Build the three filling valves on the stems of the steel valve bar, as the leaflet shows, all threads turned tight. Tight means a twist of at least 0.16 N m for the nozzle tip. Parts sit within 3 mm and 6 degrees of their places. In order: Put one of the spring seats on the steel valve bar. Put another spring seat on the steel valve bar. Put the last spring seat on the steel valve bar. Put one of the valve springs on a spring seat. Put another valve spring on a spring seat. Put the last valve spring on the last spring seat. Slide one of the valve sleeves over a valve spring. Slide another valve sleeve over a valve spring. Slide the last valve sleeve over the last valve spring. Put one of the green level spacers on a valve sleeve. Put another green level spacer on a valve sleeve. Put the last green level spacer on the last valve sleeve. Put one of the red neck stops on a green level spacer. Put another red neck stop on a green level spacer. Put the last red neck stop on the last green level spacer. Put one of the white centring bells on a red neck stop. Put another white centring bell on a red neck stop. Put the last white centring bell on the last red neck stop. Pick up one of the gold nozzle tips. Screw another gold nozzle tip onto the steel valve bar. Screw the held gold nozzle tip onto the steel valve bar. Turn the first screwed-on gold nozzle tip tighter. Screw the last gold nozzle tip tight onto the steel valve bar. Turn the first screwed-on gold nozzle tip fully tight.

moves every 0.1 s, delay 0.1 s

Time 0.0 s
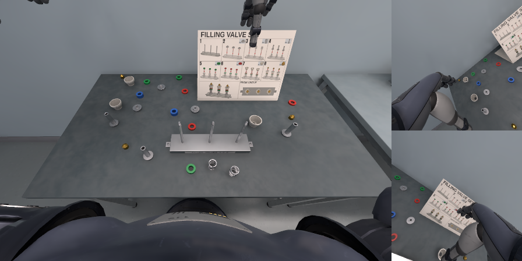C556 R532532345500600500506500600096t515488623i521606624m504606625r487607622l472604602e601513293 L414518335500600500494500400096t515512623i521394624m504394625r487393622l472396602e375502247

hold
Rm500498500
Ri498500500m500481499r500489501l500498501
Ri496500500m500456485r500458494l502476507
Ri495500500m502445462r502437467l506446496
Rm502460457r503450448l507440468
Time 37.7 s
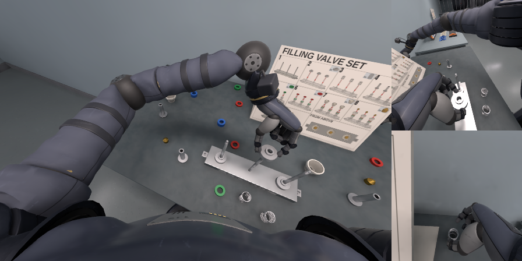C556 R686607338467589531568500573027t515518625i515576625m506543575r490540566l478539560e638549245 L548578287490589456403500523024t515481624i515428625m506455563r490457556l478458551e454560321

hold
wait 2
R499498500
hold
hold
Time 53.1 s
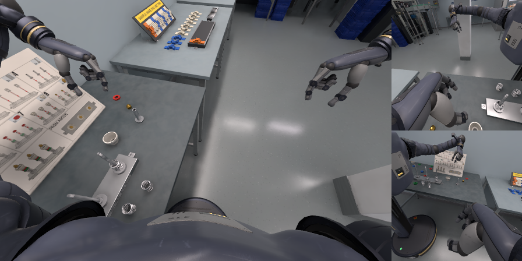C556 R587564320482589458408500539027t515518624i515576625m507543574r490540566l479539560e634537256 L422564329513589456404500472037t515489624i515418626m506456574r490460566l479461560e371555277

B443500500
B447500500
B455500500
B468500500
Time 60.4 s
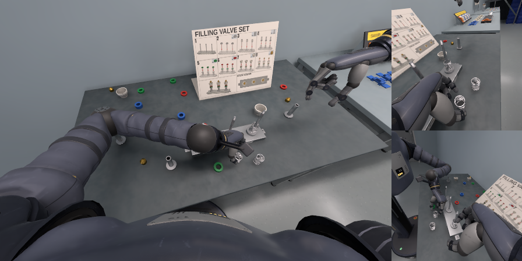C556 R587564320482589458408500539027t515518624i515576625m507543574r490540566l479539560e634538258 L538612299538589475445499416027t515482624i515425625m506456574r490460566l478461560e430583314

L500512499t501496500i500504500
Lt500501500i500499500m500500501l501500500
Li500499500m500500501
Lt500497500i500504500r500500501
Lt500490500i500507500
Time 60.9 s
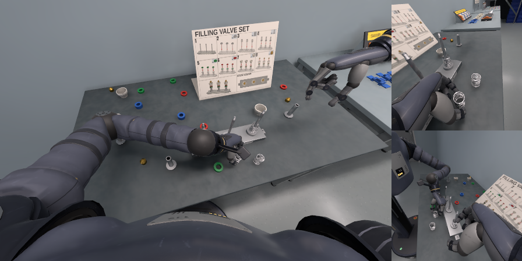C556 R587564320482589458408500539027t515518624i515576625m507543574r490540566l479539560e634538258 L538617299538589475445499416023t515480624i515427625m506457574r490460566l479461559e429586312

Lt500497500i500502500
Lt500493499i500506499m500500498r500500498l500500499
Lt501490497i501511497m500500497r500500497l500500497
Lt501488497i501513497m500500497r500500497
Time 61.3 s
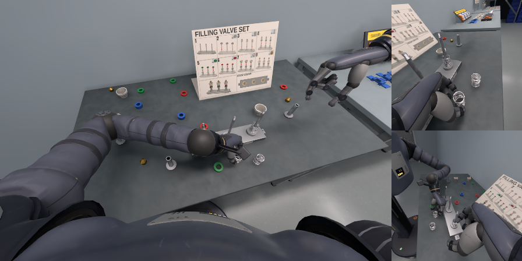C556 R587564320482589458408500539027t515518624i515576625m507543574r490540566l479539560e634538258 L538617299538589475445499416016t515474624i515431625m506457574r490460566l479461559e429586312

L500498500t501488497m500500497r500500497l501500497
L500488500i502512497m500500497r500500497
L500475500m500500497r500500497l501499498e503483509
L500461500m500500497r500500497l500500498
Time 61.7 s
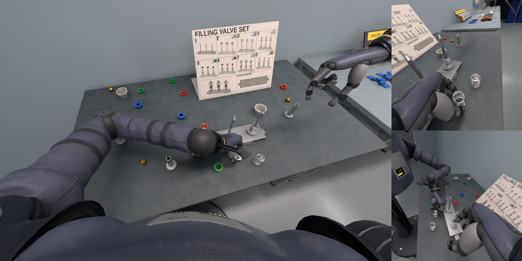C556 R587564320482589458408500539027t515518624i515576625m507543574r490540566l479539560e634538258 L538613299538589475445499416013t515473624i515433625m506456569r490460561l479461555e430583314

L500452500
L499448500m500500497r500499497l500500498
L498447501500501500500e507466512
L494449503500504500500m500500497e499467509
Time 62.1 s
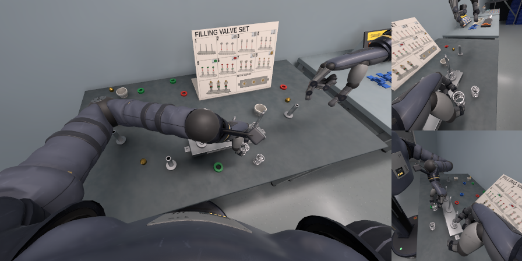C556 R587564320482589458408500539027t515518624i515576625m507543574r490540566l479539560e634538258 L538595299538589475445499416013t515473624i516433625m506456566r491460559l479461553e432574318

L487453507500508500500m500499498r499499499l500499499e486470505
L479467512500513500500
L473482514500517500500
L470493516500519499500m500499499r500499499l500499499
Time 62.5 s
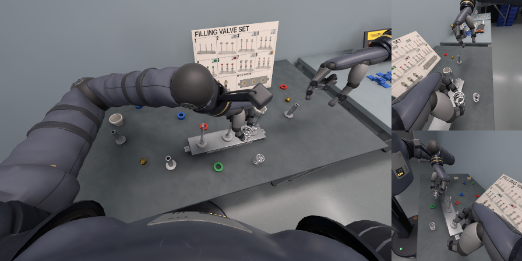C556 R587564320482589458408500539027t515518624i515576625m507543574r490540566l479539560e634538258 L533576302534589471436500423014t515473624i516433625m506456563r490459557l479460552e427561320

L470499516499519499500
L470501516499519500500
L471501515500519500500
L471500515500518500500
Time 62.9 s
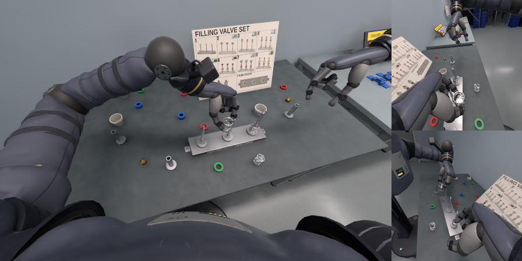C556 R587564320482589458408500539027t515518624i515576625m507543574r490540566l479539560e634538258 L518574309524589461415500447014t515473624i516433625m506455562r490458556l478459551e410564314

L472500514500518500500
L477500511500515500500
L484500508500510500500
L492500504500506500500
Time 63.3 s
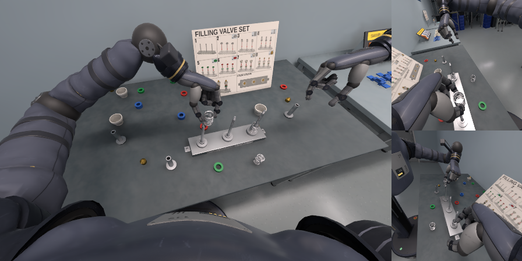C556 R587564320482589458408500539027t515518624i515576625m507543574r490540566l479539560e634538258 L506574314515589456405500468014t515473624i516433625m506455562r490458556l478459551e406566311

hold
L500500500
hold
R499501499 L500501500
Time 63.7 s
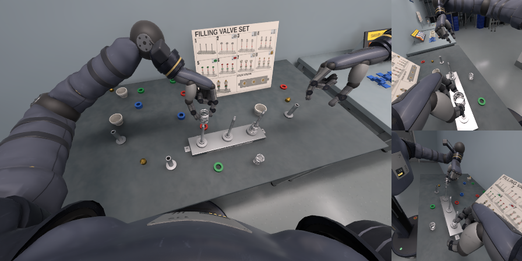C556 R587564320482589458408500539027t515518624i515576625m507543574r490540566l479539560e634538258 L505574315513589456404500472014t515473624i516433625m506455562r490458556l478459551e406566311

R495510496 L500506499501500501500
R490520492 L499513499
R484531487 L499518500
R479539483 L500522500
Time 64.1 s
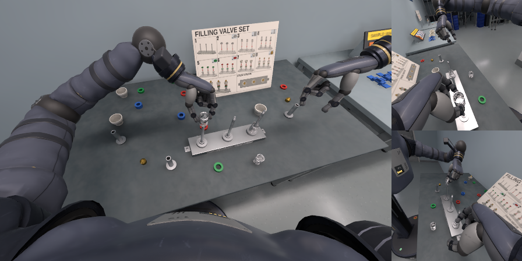C556 R583572317482589458408500539027t515518624i515576625m507543574r490540566l479539560e635540255 L505579315512589457404499472014t515473624i516433625m506455562r490458556l478459551e405569310

R476542481 L500530500
R475541480 L499539500
R475539479 L499544500
R474538479e502504492 L500544500e495518489
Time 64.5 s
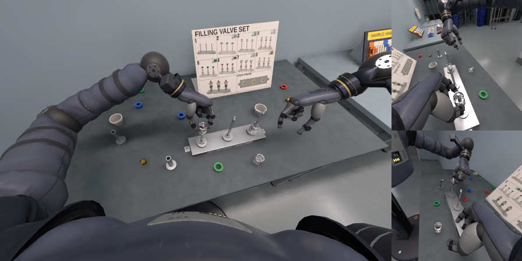C556 R574588309482589458408500539027t515518624i515576625m507543574r490540566l479539560e636544251 L505593315512589456404499472014t515473624i516433625m506455562r490458556l478459551e404574307

R473537479 L500537500
R473535479 L499528500t501492498i501509498r500499500
R477528482 L499516500t500497499i500503499
R484518487 Lt500501500i500499500r500501500
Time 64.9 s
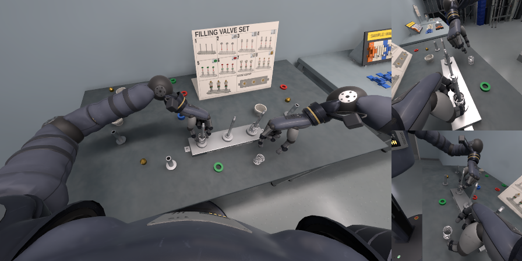C556 R562604300482589458408500539027t515518624i515576625m507543574r490540566l479539560e637547249 L505607315512589456404499472014t515473624i516433625m506455562r490458556l478459551e403581303

R492509493 Lt500502500i500498500r500501500
Lt500503500i500497500
Lt500504500i500496500
L500498500t500506500i500495500m500501505r500500503l500500503
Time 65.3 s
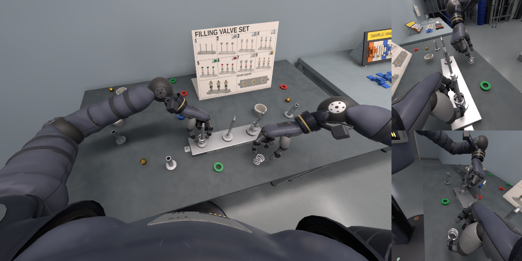C556 R559607298482589458408500539027t515518624i515576625m507543574r490540566l479539560e637548249 L505608315512589457404499472019t515476624i515430625m506455562r490458556l478459551e402582303

L500489500i500496500m500502507r500501504l500501503
L500478500i500497500m500502507r500501507l501502506
L501466499m500500506l500501503
L501457499m500500505r500500504l500500503
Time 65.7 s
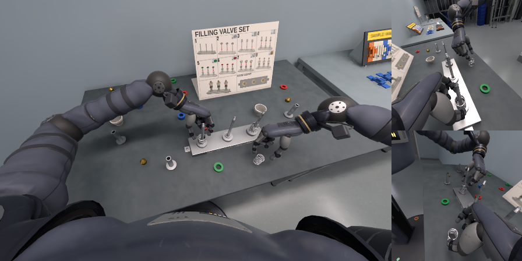C556 R559607298482589458408500539027t515518624i515576625m507543574r490540566l479539560e637548249 L505599315512589457404500472025t515481624i515425625m506457571r490460563l479460556e403578305

L500453500l500500502
L500455500r500500502
L500464500
L500475500l500500501
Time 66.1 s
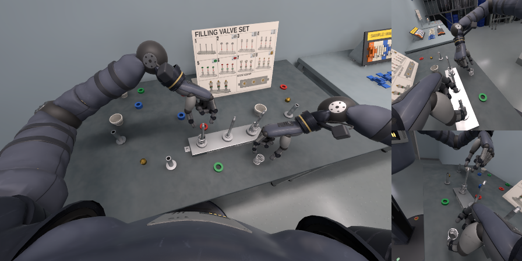C556 R559607298482589458408500539027t515518624i515576625m507543574r490540566l479539560e637548249 L505582315512589457404500472026t515481624i515424625m506457574r490459565l478460558e405571309

L500487500
R499500500
hold
hold
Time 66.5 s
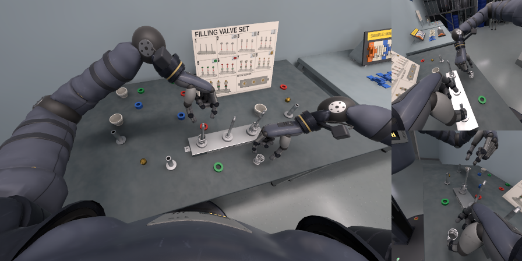C556 R559607298482589458408500539027t515518624i515576625m507543574r490540566l479539560e637548249 L505577315512589457404499472026t515481624i515424625m506457574r490459566l478460559e406568311

hold
Lt500504501i500495501m500500504
Lt500513502i503488502m499498521
Lt500522501i504478501m498478542
Lt500523499i506479499m500445544
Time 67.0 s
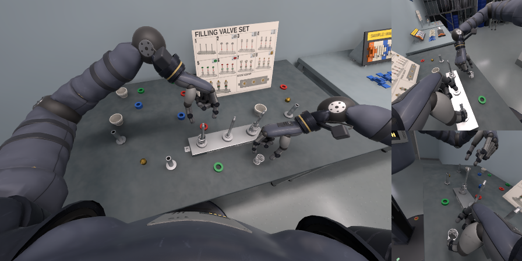C556 R559607298482589458408500539027t515518624i515576625m507543574r490540566l479539560e637548250 L505577315512589457404499472039t515490626i517415627m506457589r490459566l478460559e406568311

Lt500518497i506484497m501447527
Lm502461508
Lm501483500
hold
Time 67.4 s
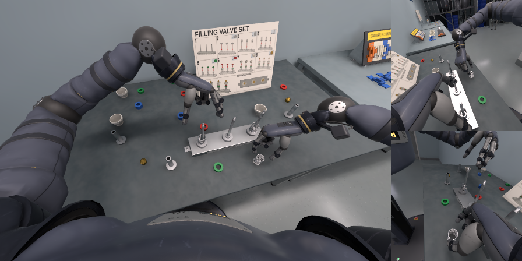C556 R559607298482589458408500539027t515518624i515576625m507543574r490540566l479539560e637548250 L505577315512589457404499472096t515512623i523397625m506396626r490459566l478460559e406568311

hold
hold
R500509499 L496495500502499500500t500490501i500504500m500505499
R501519499 L490491500503499500500t500483501i500511500m500512499e491490497
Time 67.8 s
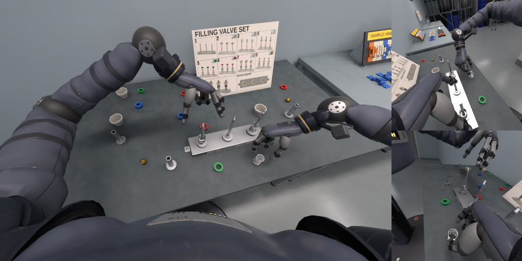C556 R559608298482589459408500539027t515518624i515576625m507543574r490540566l479539560e637548250 L505577315512589457404500472096t515512623i523397625m506394625r490459566l478460559e406568311

R501522499t500504500i501496500m500500499l500501499 L481495500504500501500t500485501m500512500
R500519499t500503500i500497500m499500500 L472503500505501502500t500487500i500506498m500513500
R499512500t500511500i500489500 L464508501505500502500t500486500i501508499m500513500
Rt500502500i500498500 L460510501506500501500t500486500i500512500m500512500
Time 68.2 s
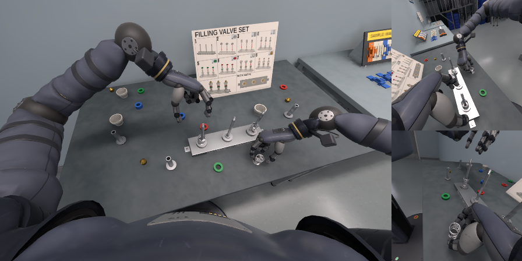C556 R559617297482589458408500539022t515521624i515573625m506543574r490540566l479539559e636550251 L495577315511592463404500471068t515493624i523409625m506410625r490459566l478460559e399566307

Rt500507499i501493499m500500498r500500498l500500499 L459511501506500502500t500488500i500513500m500512500
Rt500499500i500498500m501500500r499500500l500500501 L458511501506500502500t500491500i500512500m500512500
Rt500505499i500494499m501500500l501500500 L458512502506500502500t500493500i500512500m500512500
Rt501509498i501490498m500500497r500501498l501500498 L459512502506500502500t500499500i500502500m500501500l501500500
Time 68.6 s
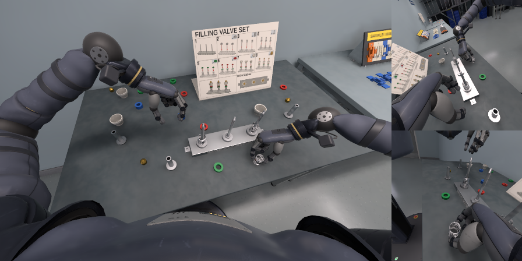C556 R559617298482589458408500539015t515525624i515568625m507543573r490540565l479540559e636550252 L475582316509596473404501471034t515477624i524427625m506428625r490459566l478460559e381566291

Rt501512497i501488497r500500497 L459512502506500502500t501500500i500502500m500502500l501501501
R500498500m500500497r500500497l501500497 L458512501506500502500t500499500i500501500m500501500
R500489500499499500500t501512497m500500497r500500497l500500498 L458511501505500502500t500493498i500505499m500505499r500500499l500500499
R500478500499497500500i502489497m500500497l500500498 L458512501505500503500t500499500i500501500m500500501r500501500l500499500
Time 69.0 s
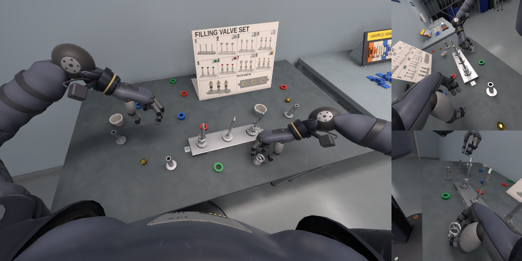C556 R559615298482589458408500539013t515527624i515566625m506543569r490540562l479540556e636550251 L456588317506598482404501471029t515475624i524430625m506430625r490460566l479461559e370563274

R498466502500494500500m500500497r500500497l500500498 L459512502506500502500t500495499i500502500m500502500r500500499l500500499
R495457504500493500500 L458513502506500502500t500502501m500501501r500500501l500500501
R490454508500492500500m500500497r500501497l500501498 L458513502506500502500t500498500m500502499r499500500l500501500
R486455512500492500500e492484525 L459513502506500502500t500502501m501500500r500500501l500500501
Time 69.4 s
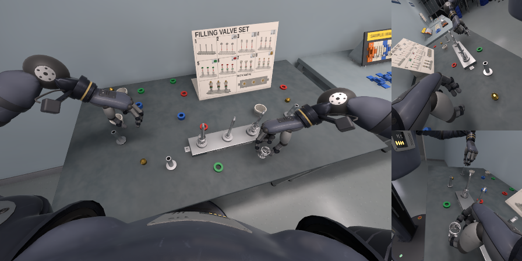C556 R557598300486589457404500530013t515527624i516566625m506543566r490540559l478540554e636546255 L438593318503600491404500470026t515473624i524432625m506432625r490460566l479461559e363555258

R482458516499492500500 L461513502506500502500m500499500
R478461519499493500500m500501498r500501498l500501498 L464512501505500502500
R473468523500492500500 L471510501504500502500
R470474527500492500500 L478507501503500501500
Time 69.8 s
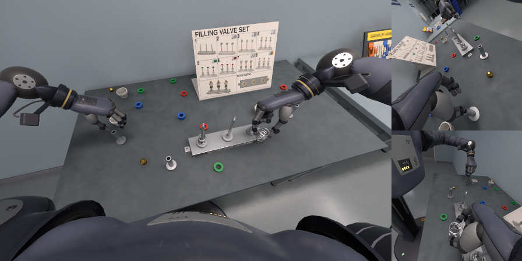C556 R549582306491589455402500520013t515527624i516566625m506544563r490541557l478541552e632541265 L424598319501600498404500470028t515474625i524432625m506431625r490460566l478461560e361547248

R467481529500492500500m500501500r499502499e471486545 L488504501502500501500
R466488529500493500500e468486542
R472494524500495500500
R481498516500496500500
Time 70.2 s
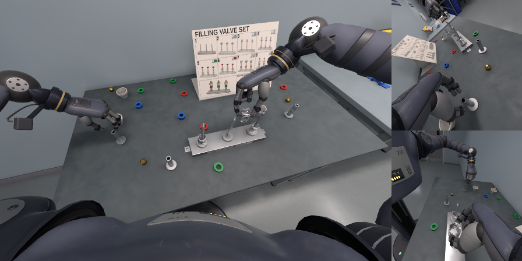C556 R535575318497589454400501508014t515527624i516566625m506545563r490543556l478542551e620534284 L420599319500600500404500471028t515475625i524432625m506431625r490460566l478461560e361543245

R491499508
hold
hold
hold
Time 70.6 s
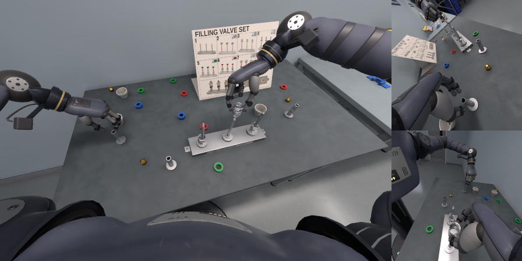C556 R532574322498589454400500506014t515527624i516566625m506545563r489543556l478542551e614533291 L420599319500600500404500471028t515475625i524432625m506431625r490460566l478461560e361544245

R501505499
R501511499501500501500
R501514499
R501516500
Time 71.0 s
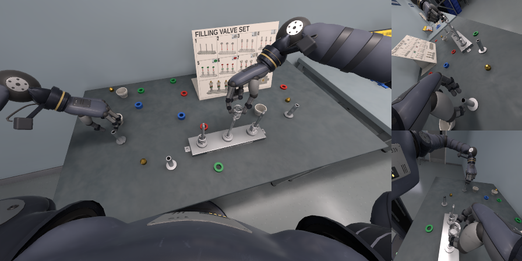C556 R532578321497589455400500506014t515527624i516566625m506545563r489543556l478542551e615535290 L420599319500600500404500471028t515475625i524432625m506431625r490460566l478461560e361544245

R500521500
R500526500
R500532500e500511502
R500536500e498510503
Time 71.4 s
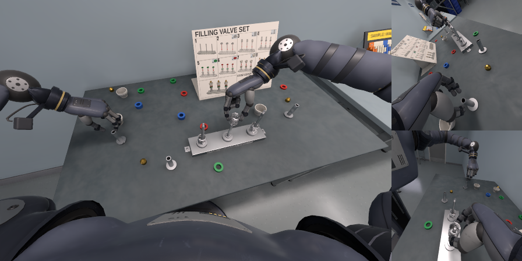C556 R532590321497589455400500506014t515527624i516566625m506545563r489543556l478542551e615541291 L420599319500600500404500471028t515475625i524432625m506431625r490460566l478461560e361544245

R500538500
R500537500
R500529500
R500521500t501508498i501491498
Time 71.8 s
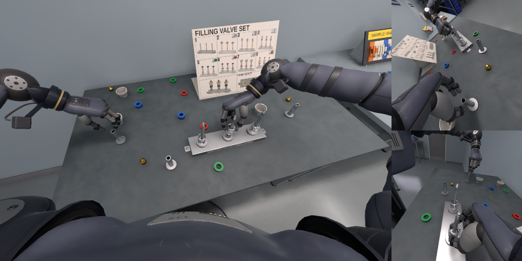C556 R532604321497589455400499506014t515527624i516566625m506545563r489543556l478542551e614546292 L420598319500600500404500471028t515475625i524432625m506431625r490460566l478461560e361544245

R500511499t500503499i500497499
R500504499t500499500i500501500
Rt500498500i500502500
Rt500497500i500503500
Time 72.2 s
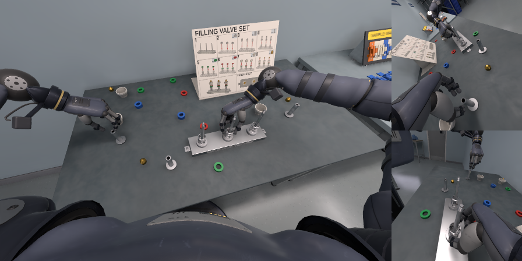C556 R532607321497589455400499506017t515525624i515568625m506545563r489543556l478542551e614548292 L420598319500600500404500470028t515475625i524432625m506431625r490460566l478461560e361544245

Rt500496500i500504500
Rt500495500i500506500m500499505r500498504l501499504
Rm500500506l500499503
Rt501497500i500503500m500500506r500498507l501498506
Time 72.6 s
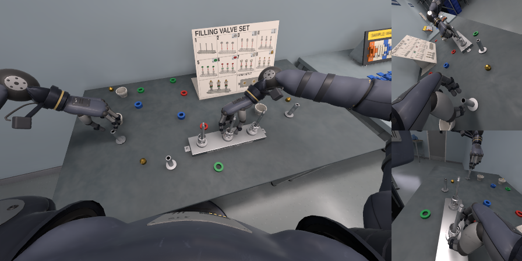C556 R532607321497589455400499506024t515520624i515574625m506544567r490541559l478541554e614548292 L420598319500600500404500471028t515475625i524432625m506431625r490460566l478461560e361544245

Rm500500505r500500504l500499503
R500498500t500499501m500499505r500500504l500500503
R500489500t500499501l500500502
R500478500r500500502e501489499
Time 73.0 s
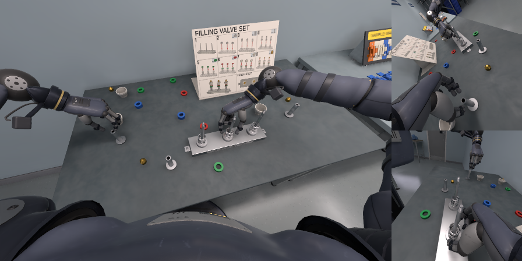C556 R532606321497589455400499506026t515518624i515575625m506544573r490541563l478540557e614548292 L420598319500600500404500471028t515475625i524432625m506431625r490460566l478461560e361544245

R500466500m500500501r500500502l501500501e501482498 Le499499500
R500457500l501500501e501478497
R500454500r500499501
R500454500
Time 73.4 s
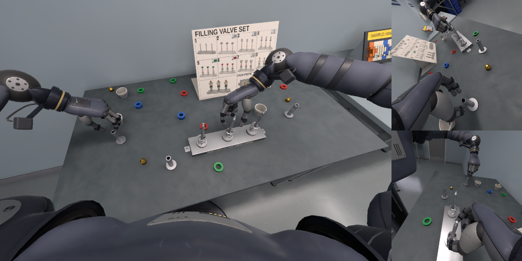C556 R532588322497589455400499506027t515518625i515575625m506544574r490541566l479539559e615539291 L420598319500600500404500471028t515475625i524432625m506431625r490460566l478461560e361544245

R501464500
R501475500
R500487500
hold
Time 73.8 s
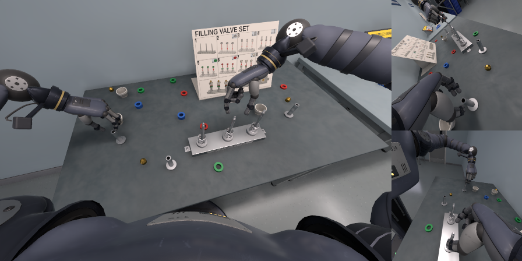C556 R532577322497589455400499506027t515518625i515575625m506544574r490540566l479539559e615535290 L420598319500600500404500471028t515475625i524432625m506431625r490460566l478461560e361544245

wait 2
Ri500501500
Rt500497500i500505501m500500504
Rt500488501i503512502m499502521
Rt500478501i504522501m498523542
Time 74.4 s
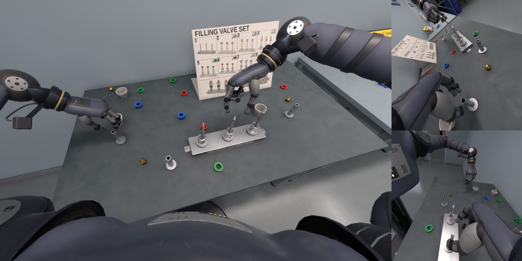C556 R532577321497589455400499506028t515517625i515577625m506544575r490540566l479539559e615535290 L420598319500600500404500471028t515475625i524432625m506431625r490460566l478461560e361544245

Rt500475499i506521499m499555544
Rt500482497i506516497m501553527
Rm502535508
Rm501516499
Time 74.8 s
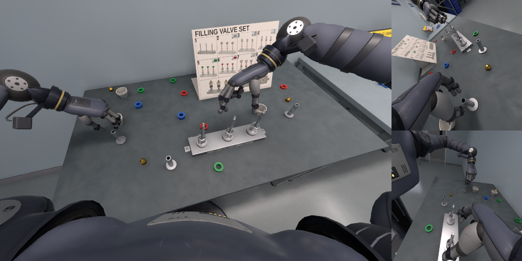C556 R532577321497589455400499506089t515492624i522601626m505590626r490540566l479539559e615535290 L420598319500600500404500471028t515475625i524432625m506431625r490460566l478461560e361544245

hold
Rm500504499
hold
hold
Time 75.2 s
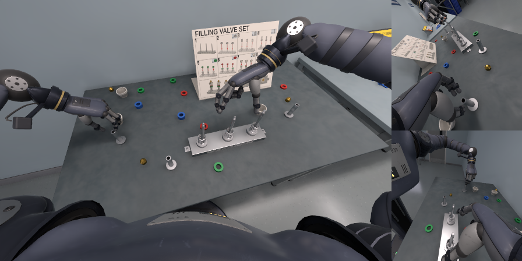C556 R532577321497589455400499506096t515488623i523604625m506606625r490540566l479539559e615535290 L420598319500600500404500471028t515475625i524432625m506431625r490460566l478461560e361544245

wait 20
R504494501501502499500t500509501i500496500m500495500 L500509500
R509489503503505499500t500517501i500489500m500487500e507492491 L501518500
R519494507504507499500t500516501m500487500e512493485 L501524500500500499500
R528502510505507499500t500513500i500494498m500487500 L501525499t500499500i500499500
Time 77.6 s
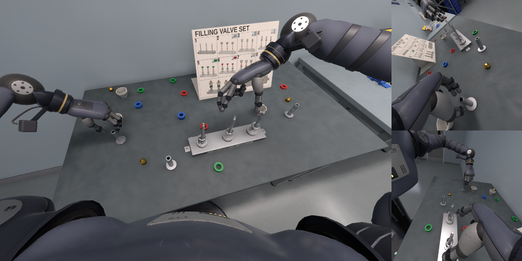C556 R535574323496591458401500511080t515500624i523594627m506597625r490540566l479539559e618533286 L420604319500600500404500471028t515475625i524432625m506431625r490460566l478461560e361545246

R536507514506508499500t500514500i500491499m500488500 L501523500t500494499i500501500m500502500r500500499l500500499
R539507516506509499500t500514500i500487500m500488500 L500518500t500496500i500502500m500503500r499500500
R540508516506509499500t500513500i500487500m500488500 L500510500t500495500i500504500m500505500
R540509515506509498500t500510500i500488500m500488500e513504481 Lt500496500i500504500m500505500l501500500
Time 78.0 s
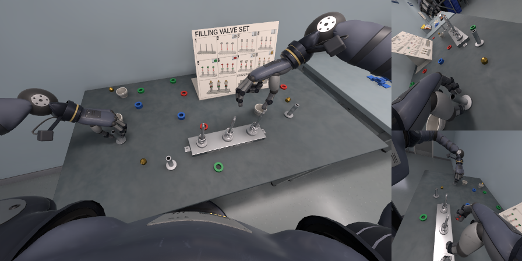C556 R548577328492593465402500522054t515515624i523584625m506583625r490540566l479539559e623535280 L420612319501600500404501471023t515471624i524433625m506433625r490460566l478461559e361546247

R539510515506509498500i500488500m500489500e512504481 Lt500496500i500504500m500505500
R539510515506509498500t500501500i500498500m500499500e511504481 L500500500t500496500i500504500m500505500r501500500
R539511515506509497500i500499500m500498500e509505484 Lt500496500i500504500m500505500
R539511516506510497500t500500499i500499500e508505485 Lt500501500i500504500m500501500
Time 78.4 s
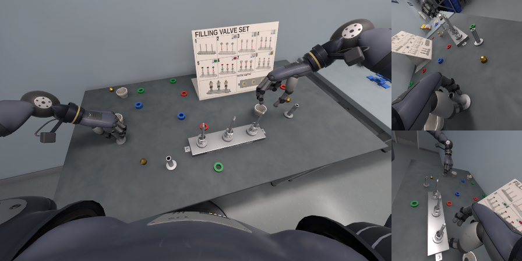C556 R567582336491597476407500537033t515524624i523572625m506572625r490540566l479539559e629538270 L420614319501600500404501470013t515467625i524438625m506439626r490460566l479461559e361547247

R539512516506510497500t500506499i500495500m500495500r500500499l500500499e507505486 Li500504500m500499499
R539513515506509497500t500499500i501500500m501500500r501500500l500499500e506506488 Lt500494499i500501500m500503499
R538514515506509497500t500504500i500499500m500498500r500500499e504504492 Lt501488497i499502499m500506498r500500498l500500499
R537515515505509496500t500499501i500499500m500499500r500500501l500500501 Lt501487496r500500497l500500497
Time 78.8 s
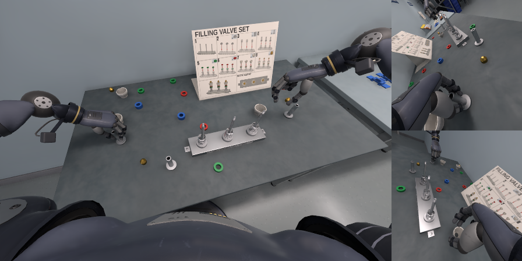C556 R582587343491598485412500548028t515526624i523569625m506569625r490540565l478539559e631540266 L420614320501600500404501470012t515468625i524441626m506439625r491460566l479461559e361547247

R537515515505509496500t500503500i500497500m500498500r499500500 Lt500489497i499503499
R537516515505509496500t500507498i500495499m500496499r500501498l501501498 L501499500t500490497r500500497l501500497
R536516515505509496500t500499500i501500500m500501500r500500501l501500500 L505490500499501500500m499506498r500500497
R533515514505509496500i500501501r500500501 L512480500499503500500l501499498
